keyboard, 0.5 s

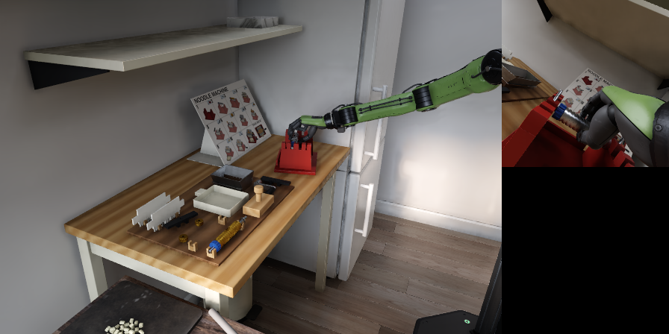R 176 542 1467, -55 83 12, -81 -56 17, 22, tips 15 30 124, 25 66 125, 6 66 125, -10 43 56. Base. Camera 1467, 0 41 91, 100 0 0

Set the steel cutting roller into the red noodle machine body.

> a1 f1 z5 thumb -4 -38 16 index 3 22 6 middle 1 21 8
